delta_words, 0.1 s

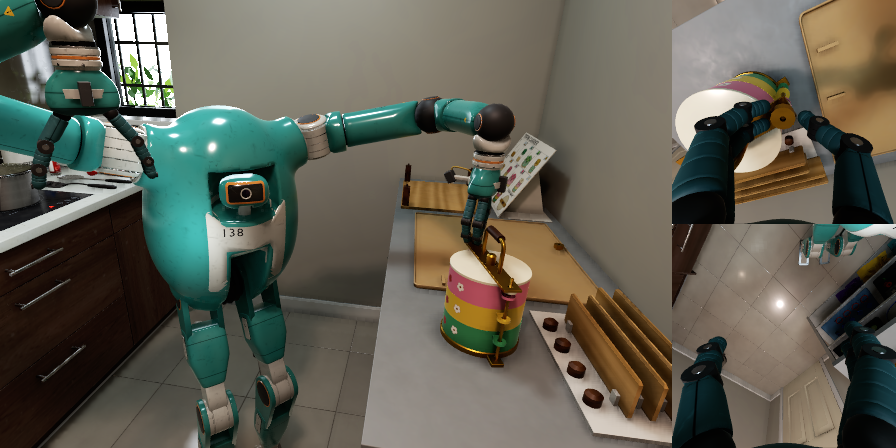R -356 162 609, 0 100 0, 82 0 57, 126, tips 0 -75 146, 12 74 147, -12 74 147. L 309 331 816, 0 100 0, 56 0 83, 30, tips 0 24 146, 12 -23 146, -12 -23 146. Base. Camera 519, 1 36 93, 100 -3 0

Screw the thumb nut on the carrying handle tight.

R right 0 L right 0 tipaway 0 close 5t500495500i500503501m500503501
